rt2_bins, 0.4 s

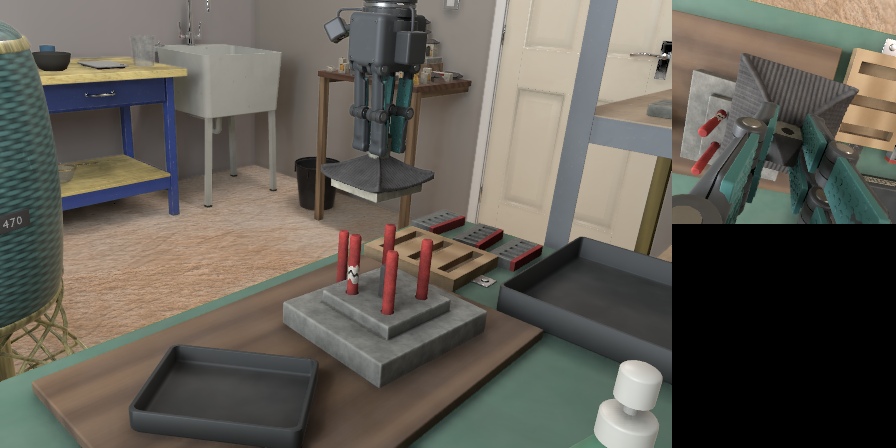R 726 171 227, 0 0 -100, 33 94 0, 21. Camera 1028 -505 387, -44 83 -36, 87 48 5

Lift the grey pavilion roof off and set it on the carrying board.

0 97 171 90 128 128 128 255
